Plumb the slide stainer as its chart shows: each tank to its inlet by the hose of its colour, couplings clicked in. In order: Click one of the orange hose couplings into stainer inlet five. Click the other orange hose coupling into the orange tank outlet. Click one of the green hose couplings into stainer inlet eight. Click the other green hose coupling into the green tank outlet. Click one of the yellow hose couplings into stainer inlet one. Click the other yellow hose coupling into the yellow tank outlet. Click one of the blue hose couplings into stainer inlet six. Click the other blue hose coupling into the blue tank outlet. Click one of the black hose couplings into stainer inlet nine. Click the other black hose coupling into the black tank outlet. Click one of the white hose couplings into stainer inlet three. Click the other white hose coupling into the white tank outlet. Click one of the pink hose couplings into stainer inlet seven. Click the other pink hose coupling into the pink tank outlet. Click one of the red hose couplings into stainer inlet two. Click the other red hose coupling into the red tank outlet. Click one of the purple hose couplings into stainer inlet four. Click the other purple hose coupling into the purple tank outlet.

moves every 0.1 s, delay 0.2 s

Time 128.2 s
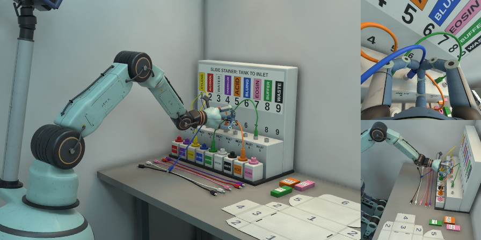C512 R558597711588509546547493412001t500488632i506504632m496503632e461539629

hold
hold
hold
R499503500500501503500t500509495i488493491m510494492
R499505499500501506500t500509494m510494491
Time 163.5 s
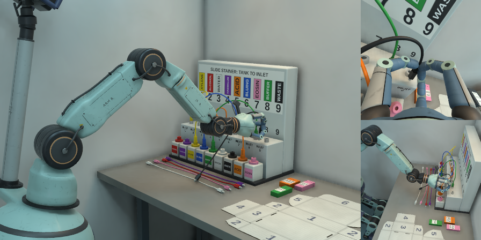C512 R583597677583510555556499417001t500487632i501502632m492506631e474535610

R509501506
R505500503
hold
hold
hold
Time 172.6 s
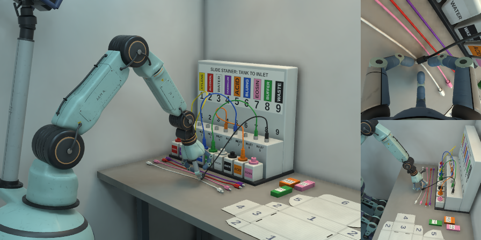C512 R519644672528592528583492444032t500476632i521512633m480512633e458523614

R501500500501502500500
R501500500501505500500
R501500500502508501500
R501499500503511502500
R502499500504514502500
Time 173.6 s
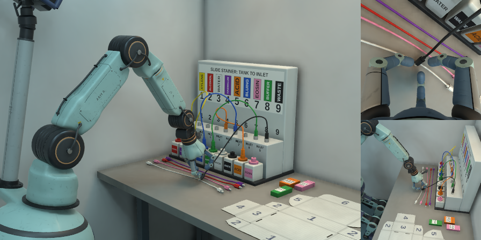C512 R521644672533591527562501422032t500476632i521512633m480512633e458523615

R501500500500503500500
hold
R499500500500500500500
hold
R500500500
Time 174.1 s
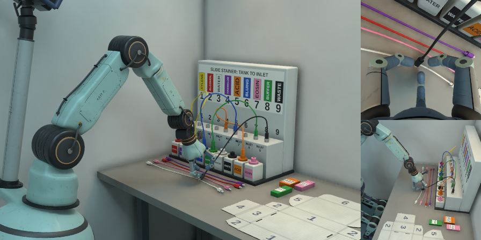C512 R521644672534590527557503418032t500476632i521512633m480512633e458523615

R501500501
R504501501501499499500
R507502501502497497500
R510505502502497497500
R512507504502498497500t500506500i495497500m505497500
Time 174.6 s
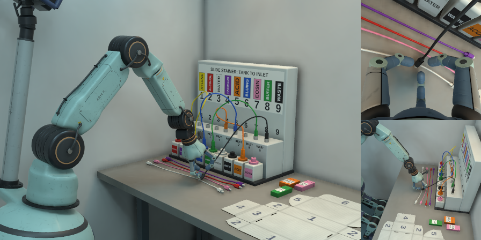C512 R523644672535589529558503419032t500476632i521512633m480512633e459524615

R510508504t500501500i499499500m501499499
R506508503t500503498i495497497m505497497
R503505502t500503500i496498500m505497500
Rm503498501
Rm503498501
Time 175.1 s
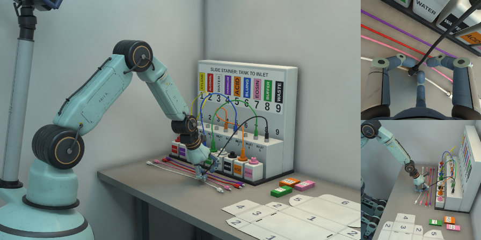C512 R527648674537588531560503420024t500479632i517510631m483510631e462528617

Rt500503500i496498500m504498500
Rt500504500i496498500m504497500
Rt500504500i496498500m504497500
Rt500498500i496498500m499500500
Rt500497500i496497500
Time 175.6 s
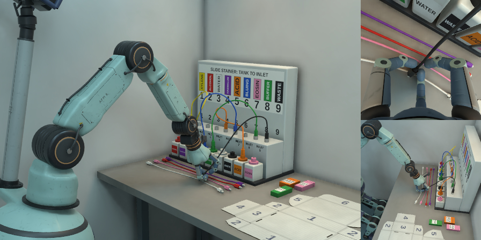C512 R527648674537588531560503420013t500484632i512507632m488507633e462528617

Ri496497500
Ri496497500
Ri496498500
Ri496498500
Rt500504498i497498497m505497497
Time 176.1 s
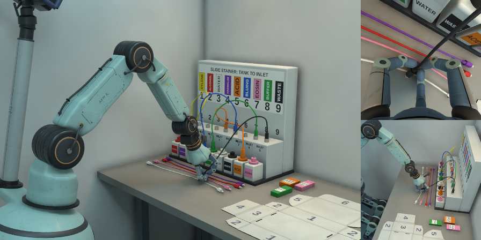C512 R527648674537588531560503420011t500482633i507504633m487507633e462528617

Rt500505500i498499500m504498500
Rt500505500i498499500m504498500
Rt500499501i497498501m503498501
Rm504497500
Ri496498499m505497499
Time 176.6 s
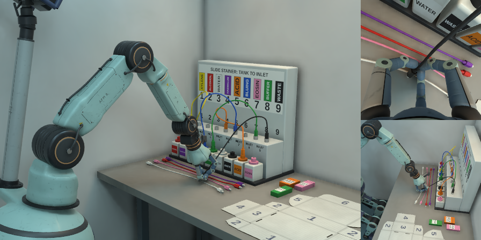C512 R527648674537588531560503420004t500485633i504503633m490506633e462528617

Ri497499499m506497499
Rm506497499
Rm507497499
Rm507496498
Rt500503499i495500497m505498496
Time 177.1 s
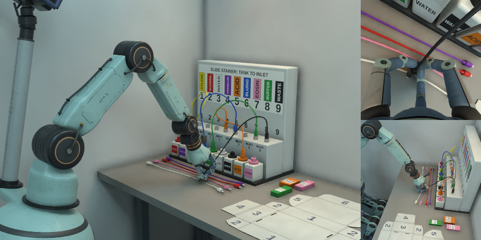C512 R527648674537588531560503420003t500483633i504500634m493504635e462528617

Rt500505497i492498494m507496493
Rt500506498i490498494m508496493
Ri491498494
hold
hold
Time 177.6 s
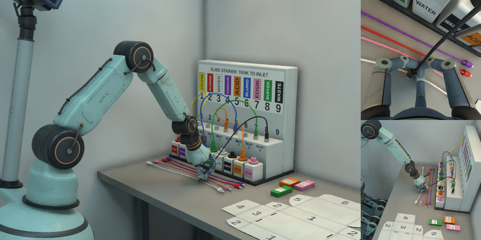C512 R527648674537588531560503420001t500486632i504499634m493503634e462528617

R499496499501500499500t500504497i490497493m510495493
R498490498502499498500t500507495i486495489m513493489
R497482497504499496500t500509494i484493487m516492487
R498475497507499494500t500509494i483493486m516492486
R505461499511498489500t500509494i482494485m518492485
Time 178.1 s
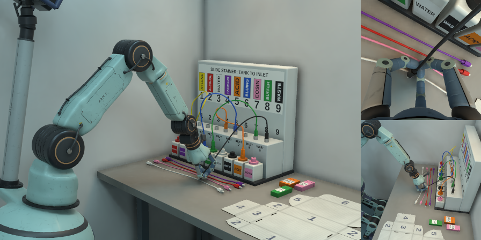C512 R526645674539586533561503421000t500487631i503498633m494502634e460524614

R514450502514498484500t500511492i480492482m520491482
R524446507515499481500t500511493i481493483m519491483
R532450512515499479500t500511492i480492482m520491482
R537465518513499480500t500513491i478492480m522490480
R539479523512500482500t500515489i476490477m523489477
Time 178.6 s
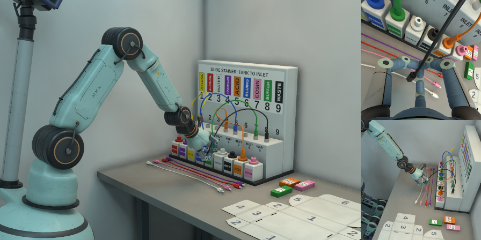C512 R534620675558564551564504423000t500488631i503498633m494501633e454516607

R535495525509500485500t500516488i475490474m525488474
R531505524507500487500
R522508519505500490500t500516487m525488474
R513506512504500494500
R506503505
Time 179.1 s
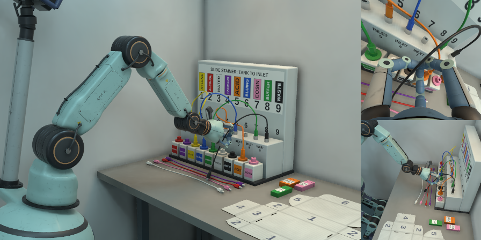C512 R553613687572535560565499424000t500488632i503498633m494501633e463527614

R502502502
hold
hold
hold
R500499500m525488475
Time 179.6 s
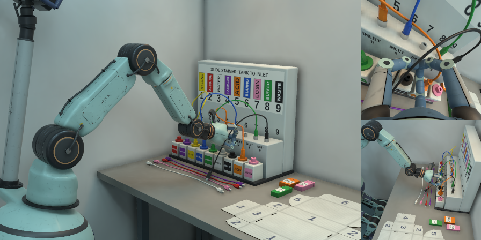C512 R555614690573531561565498424000t500489632i503498633m494501633e465530615

R500498500t500509492i485495484m516493484
Rt500496498i504506495m498504495
Rt500486501i518514500m484512499
Rt500485502i519514501m482512501
R500500499i516511503
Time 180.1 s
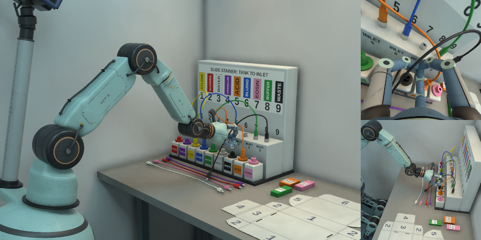C512 R555613690573531561565499424001t500487629i506500630m493503631e465529615

R496499496
R492498493
R488496490i501501500
R486495488
R484493486
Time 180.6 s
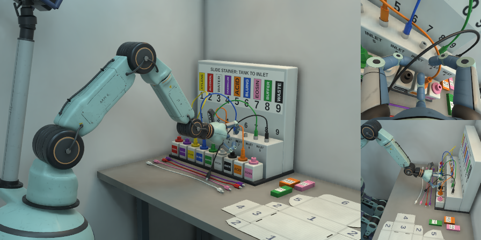C512 R552612687573531561565499424038t500473632i523513633m477514633e463527614

R481492484
R478491482
R478490481
R483492485
R488494490
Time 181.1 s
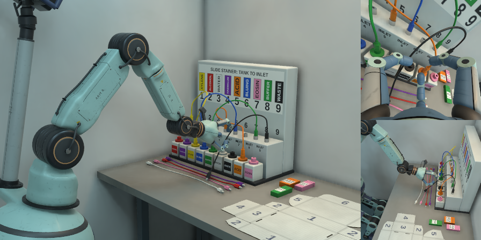C512 R542608679573531561565499424038t500473632i523513633m476514633e456518608

R494498495
hold
hold
hold
R494504496498500502500t500503500i497499500m503498500
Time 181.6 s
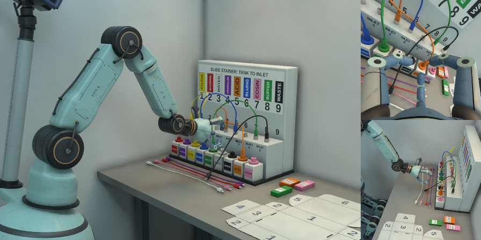C512 R538606675573531561565498424038t500473632i523513633m476514633e454516606

R486508492495501505500t500505498i494497497m506496497
R475514486492501508500t500502500i498499500m502499500
R468521482489502511500t500506497i492495495m508495495
R467534482487502515500t500498501i501500501m500500501
R471546487486502518500t500499501m498501501
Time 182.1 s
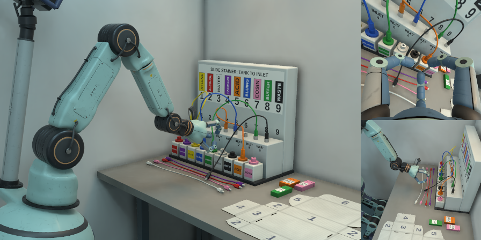C512 R530612670570542557564498423030t500477632i520511631m480511632e449512604

R484551497487502518500i504502503
R498549508489502515500
R508539515492502511500
R513527517496501508500
R512516514499501505500
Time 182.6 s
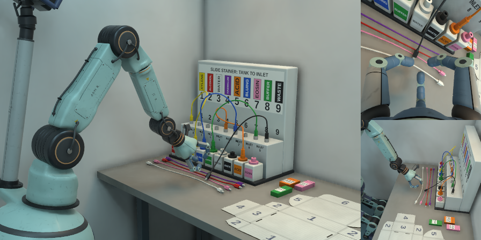C512 R521637668555572542561499421031t500476632i520511632m479512632e455519612

R509509509
R505503505500500501500
hold
hold
R500500500
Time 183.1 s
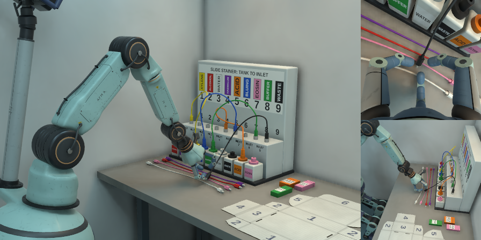C512 R526643674551577540561501421031t500476632i521512633m479512632e459524615

hold
R502500501498498499500
R504500502496495499500
R507501504495493499500
R510502505494492498500
R512503506496493498500
